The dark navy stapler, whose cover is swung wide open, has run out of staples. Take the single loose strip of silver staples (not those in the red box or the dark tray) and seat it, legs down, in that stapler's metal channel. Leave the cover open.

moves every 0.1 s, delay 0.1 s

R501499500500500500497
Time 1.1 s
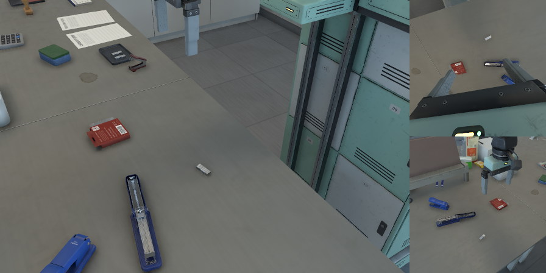C538 R485577418500600500549500413110e538469464

R501504500500503500500
R502511500500508499492
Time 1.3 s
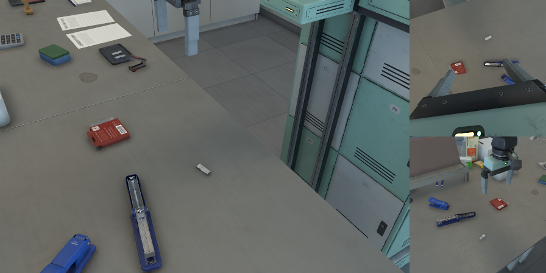C538 R485577418500600500549500413110e538469464

R503519500500512498500
R503525499500516498491
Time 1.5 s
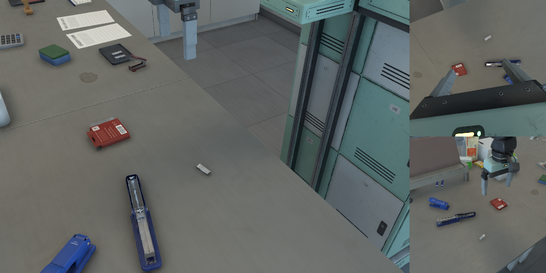C538 R486580418501600500543499410102e537470463

R502528499499518498500
R503529498499519498495
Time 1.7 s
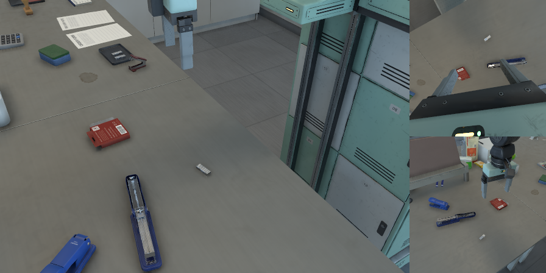C538 R486585418503600500532499405097e535471461

R503528499499518497500
R504528499500518497495
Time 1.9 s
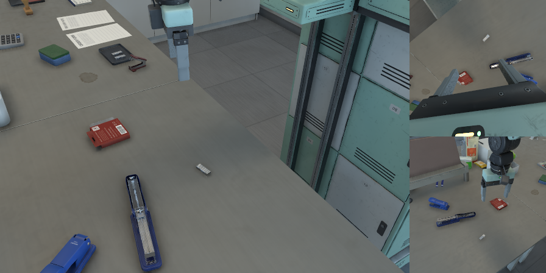C538 R486591417504600499519498402092e533474458

R502528499500518498500
R503528498500518498495
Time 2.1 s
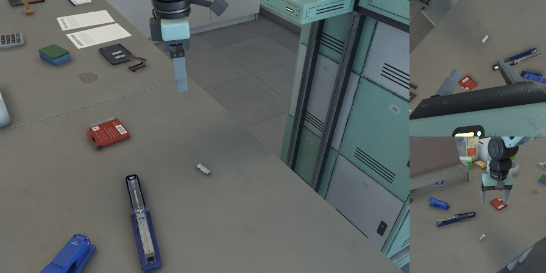C538 R487597417506600498506498400087e531477455

R503529499499519498500
R502528499499519498495
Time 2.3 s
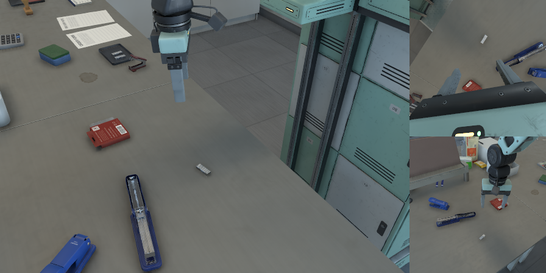C538 R487602417507600497496498400082e529480452

R502528499499518498500
R503529499500518497495
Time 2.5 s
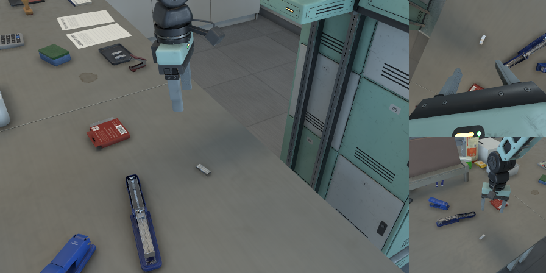C538 R487608416508600495483497402077e526483450

R503528499500518497500
R502528498499518498495
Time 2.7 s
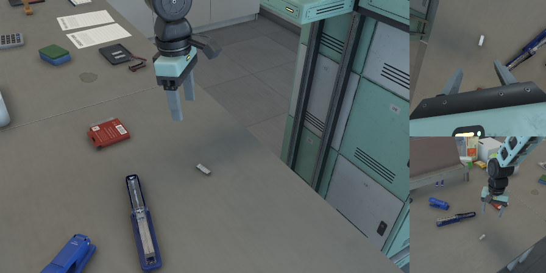C538 R488614416510599494470497405072e523486447

R502528498499519498500
R503528499499519498496
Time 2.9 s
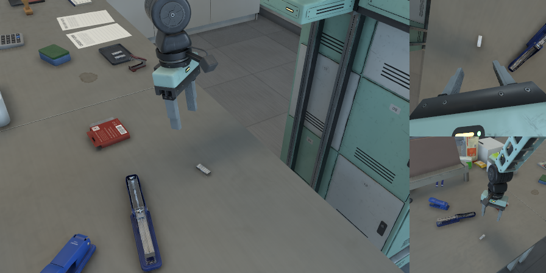C538 R488620416510599493458498409067e521490445

R503527498500518498500
R502527499500517498497
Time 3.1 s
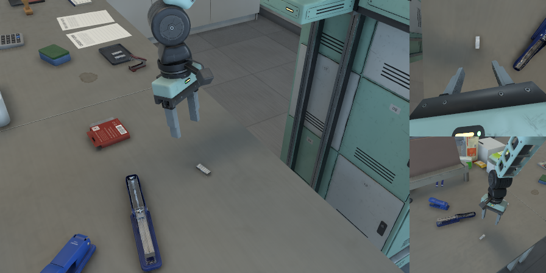C538 R488628415511599490443498418063e518494443

R502523498499515498500
R502517499499511498500
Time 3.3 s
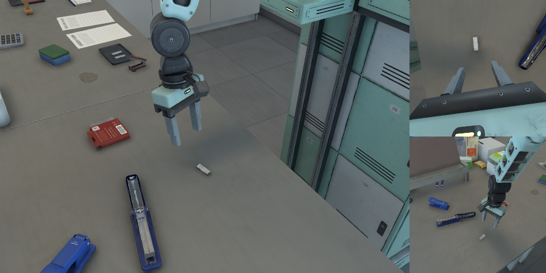C538 R489632415511599490436499423060e515498441

R501509499500507499500
R501504500
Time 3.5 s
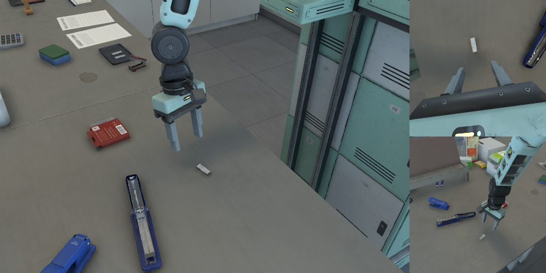C538 R489636415512599488428500430060e513501441

hold
hold
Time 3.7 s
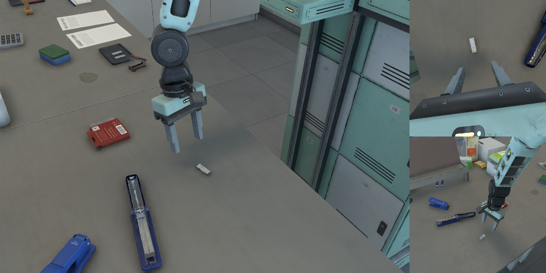C538 R489637415512599488427500431060e512502441

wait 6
R502498500
hold
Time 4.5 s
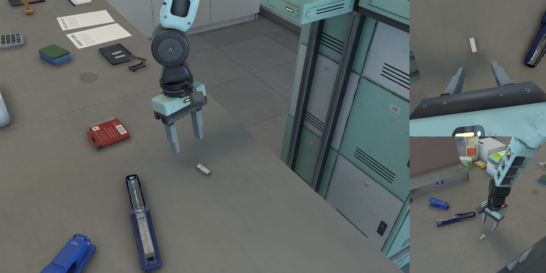C538 R489637415512599488427500431060e512502441

hold
hold
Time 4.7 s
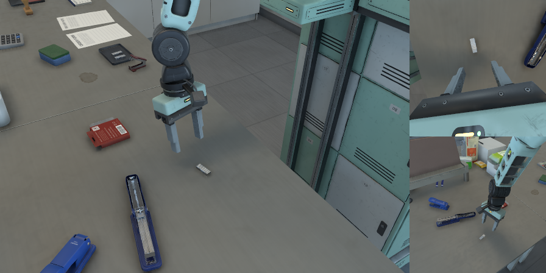C538 R489637415512599488427500431060e513501441

R508504494
R516508486499501500491
R522513480
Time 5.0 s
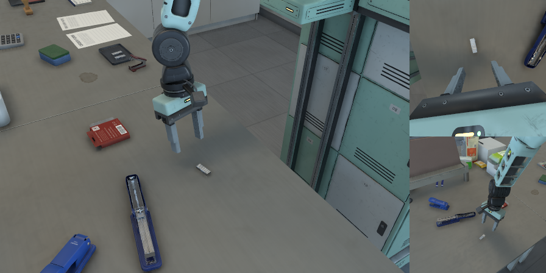C538 R490637414512599488427500431060e513502440

R523515480500502500466
R520515483
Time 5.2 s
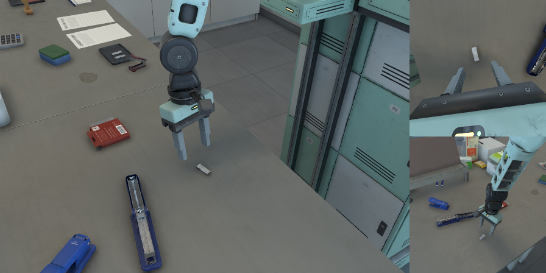C538 R494640410512598487427500432060e514504438

R514512488
R507508495
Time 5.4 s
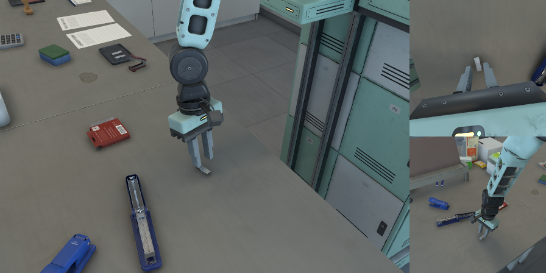C538 R498643406512598487426500433026e516506434

hold
hold
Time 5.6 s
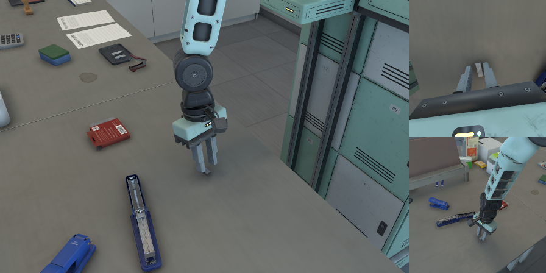C538 R500645404512598487426500433026e516508433

hold
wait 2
R501499500
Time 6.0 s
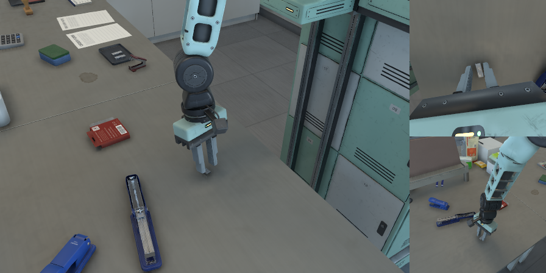C538 R500646404512598487426500433026e516508433

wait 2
R498501503
R495504505500500500495
R495507504
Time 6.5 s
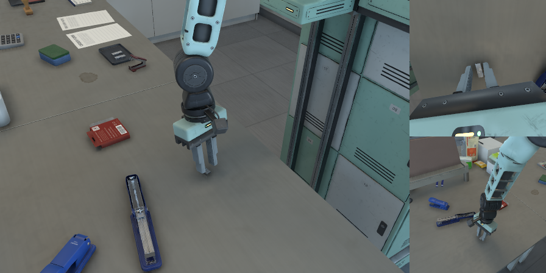C538 R500646405512598487426500433026e515508433

R498507502
R500504501
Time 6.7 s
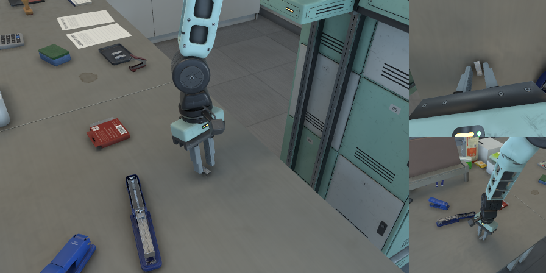C538 R498647406512598487426500433026e514510434

hold
hold
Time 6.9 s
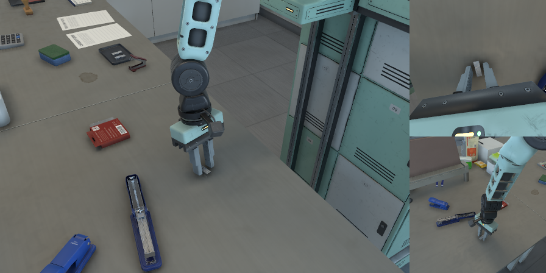C538 R498649406512598487426500433026e513511434

hold
R501499501500500501494
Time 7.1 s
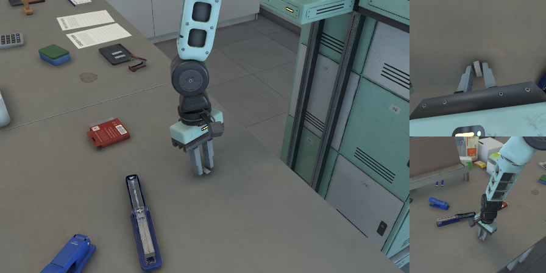C538 R498649406512598487426500433023e513511434

hold
R501499500500500500495
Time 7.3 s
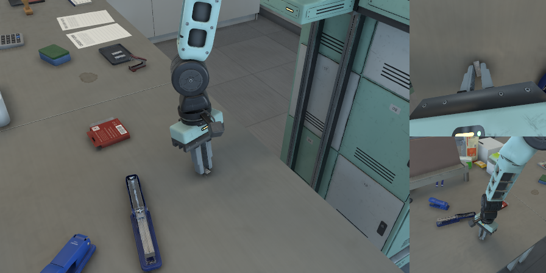C538 R498649406512598487426500433015e513511434

hold
hold
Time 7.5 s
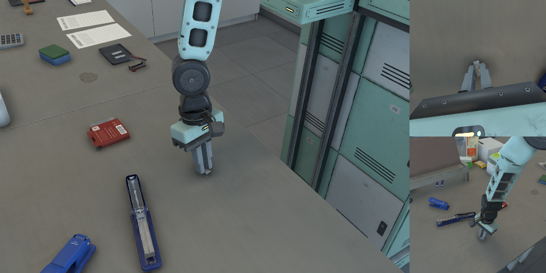C538 R498649406512599487426500433012e513510434

hold
R501500500500500500497
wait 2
R500488499500500500504
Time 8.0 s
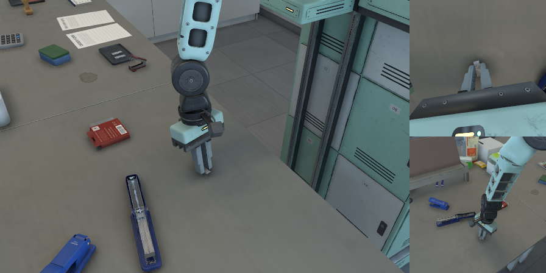C538 R498649406512599487426500433012e513511433

R498476496
R493468485499502500500
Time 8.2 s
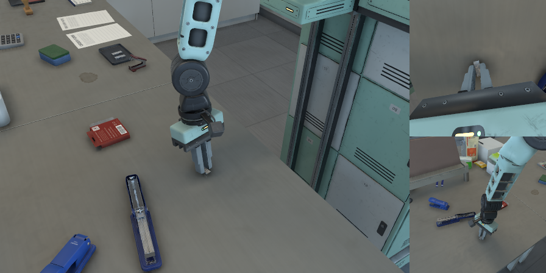C538 R498648406512599487426500433012e514510433

R487468474499505500500
R482469463499508499500
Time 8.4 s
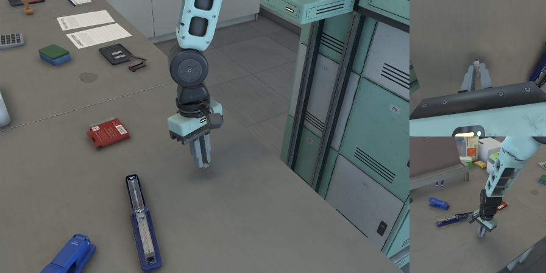C538 R497641403512598487425500434012e517505434

R479472457498511499500
R477481453498514499500
